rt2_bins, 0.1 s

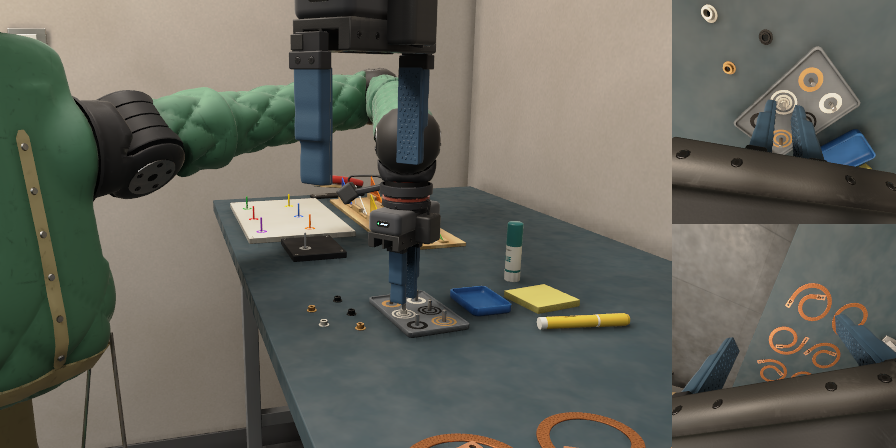R 640 48 1074, 0 0 -100, 0 100 0, 110. L 476 384 838, 0 0 -100, 0 100 0, 19. Camera 897 -335 1135, -58 78 -24, 80 60 0

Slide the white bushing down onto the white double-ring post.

0 128 128 128 128 128 128 0 128 128 142 128 128 128 212
